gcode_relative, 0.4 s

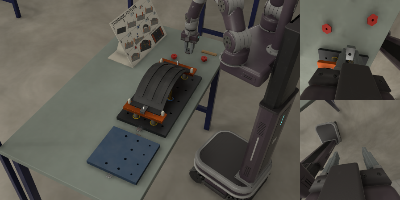R 76 -442 301, 0 -1 -100, 0 -100 1, 74. L 417 42 126, 1 -1 -100, -97 -25 -1, 26. Base. Camera -531 1424 1320, 48 -53 -69, -74 -67 0

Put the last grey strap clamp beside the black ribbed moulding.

T2 G91 G1 X-4.7 Y77.4 Z24.7 A0.0 B0.0 C0.0 S14.7
